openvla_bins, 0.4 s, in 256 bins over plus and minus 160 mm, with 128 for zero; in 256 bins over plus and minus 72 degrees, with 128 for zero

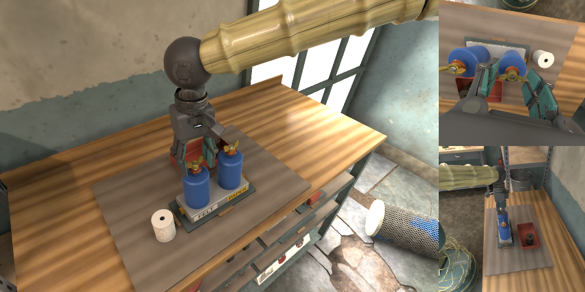R -57 34 564, -2 77 64, -89 28 -36, 56. Camera 593, 1 -76 -65

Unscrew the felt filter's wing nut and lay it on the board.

128 127 127 127 191 182 127
